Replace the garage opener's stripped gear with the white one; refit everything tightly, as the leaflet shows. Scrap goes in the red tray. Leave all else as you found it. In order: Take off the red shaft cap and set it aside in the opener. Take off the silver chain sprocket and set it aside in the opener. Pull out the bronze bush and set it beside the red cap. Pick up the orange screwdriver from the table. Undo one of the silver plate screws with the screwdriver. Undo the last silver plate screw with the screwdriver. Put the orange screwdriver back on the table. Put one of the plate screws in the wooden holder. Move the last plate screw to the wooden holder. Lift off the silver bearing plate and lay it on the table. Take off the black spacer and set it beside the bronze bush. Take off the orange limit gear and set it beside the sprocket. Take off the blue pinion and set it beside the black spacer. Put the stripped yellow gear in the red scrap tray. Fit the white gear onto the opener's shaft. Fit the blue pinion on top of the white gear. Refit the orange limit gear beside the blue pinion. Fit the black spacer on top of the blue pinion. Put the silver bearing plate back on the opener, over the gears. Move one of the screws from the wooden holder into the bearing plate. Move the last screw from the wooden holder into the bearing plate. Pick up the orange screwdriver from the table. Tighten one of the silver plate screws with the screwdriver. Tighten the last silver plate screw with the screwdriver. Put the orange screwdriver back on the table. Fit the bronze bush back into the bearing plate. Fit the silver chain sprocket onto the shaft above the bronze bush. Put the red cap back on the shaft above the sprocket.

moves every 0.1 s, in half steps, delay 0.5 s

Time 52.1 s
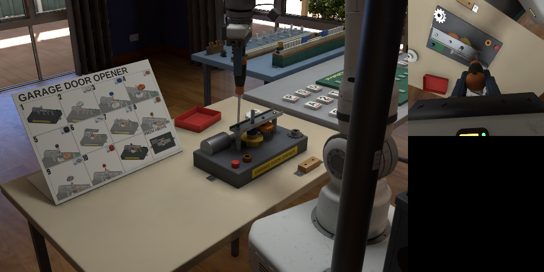C526 R516590530500600500496500400031e565507455

R499500502500414500500
R500494500502454501500
R500492500502520501500
R500494500502578501500
R500498500499606502500
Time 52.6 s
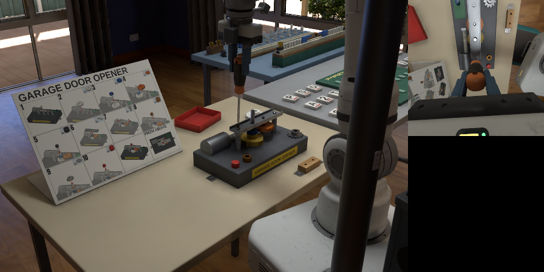C526 R516590530500600500584500446031e565507455

R500500500497612501500
R501498498497614501500
R500500500498614499500
R500500500500614500500
R500500500500612500500
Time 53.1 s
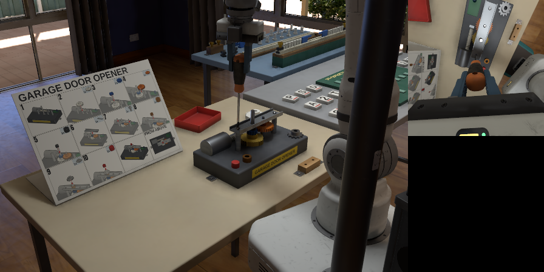C526 R516589531500600501579501439031e566507454

R499498497499612502500
R499498497499614502500
R500500500497614501500
R500500500497614501500
R500500500499614502500
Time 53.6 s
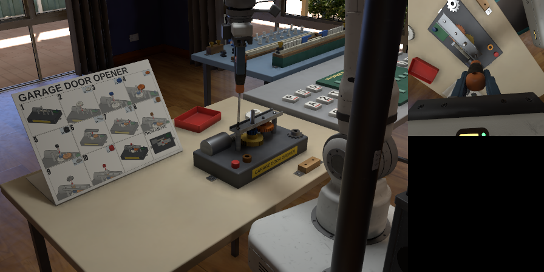C526 R516589531500600501487501401031e566507455

R500498500500612500500
R500498500500612500500
R499500502499614502500
R500500500499614502500
R501500498497612501500
